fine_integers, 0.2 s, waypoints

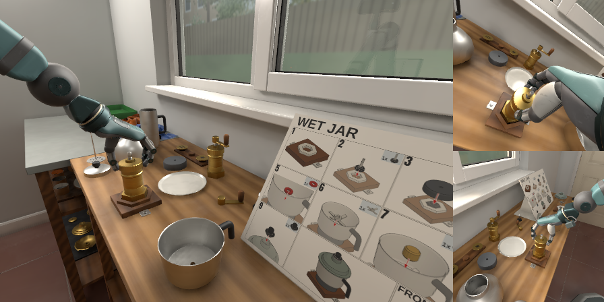R 563 73 910, 3 19 -98, 99 -16 0, 52, tips 14 13 124, 24 80 125, 6 80 125. Base. Camera 399 -480 1152, 62 70 -36, 75 -66 2
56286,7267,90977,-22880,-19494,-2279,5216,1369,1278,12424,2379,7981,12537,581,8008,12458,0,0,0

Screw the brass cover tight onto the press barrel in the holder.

56154,7117,90777,-23982,-11827,-9058,5100,1363,1175,12417,2402,8111,12529,572,8124,12460,-36,0,3
